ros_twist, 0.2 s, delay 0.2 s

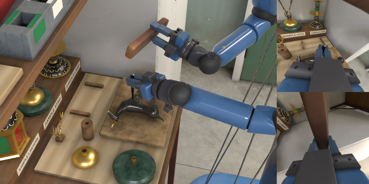R 365 -303 297, 65 -74 19, -22 6 97, 37. L 467 -208 176, 47 -82 -33, -86 -50 0, 9. Base. Camera 741 825 1118, -20 -70 -68, -96 27 1

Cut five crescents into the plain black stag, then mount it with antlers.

right_twist: {linear: {x: 0.004, y: -0.001, z: -0.219}, angular: {x: 0.18, y: 0.68, z: 0.00}}
right_gripper: {position: 0.028}
left_twist: {linear: {x: 0.000, y: 0.000, z: 0.000}, angular: {x: 0.00, y: 0.00, z: 0.00}}
left_gripper: {position: 0.000}
cmd_vel: {linear: {x: 0.000, y: 0.000}, angular: {z: 0.00}}
